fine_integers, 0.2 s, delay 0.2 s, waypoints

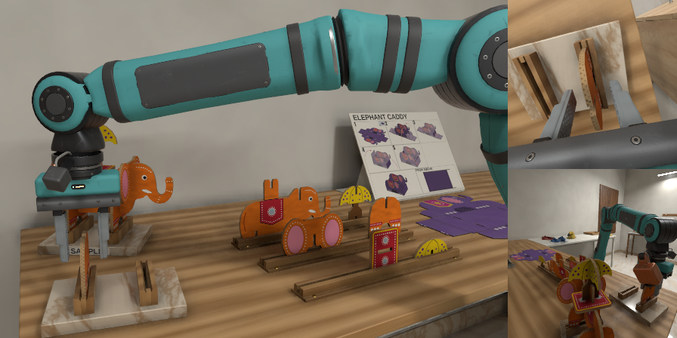R 644 592 95, 0 0 -100, 34 94 0, 44. Camera 19 754 348, 77 -60 -20, -61 -79 2
64404,59240,9476,5339,30937,-73,4354

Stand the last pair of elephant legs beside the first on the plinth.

64250,58257,15324,5200,30947,-70,4354
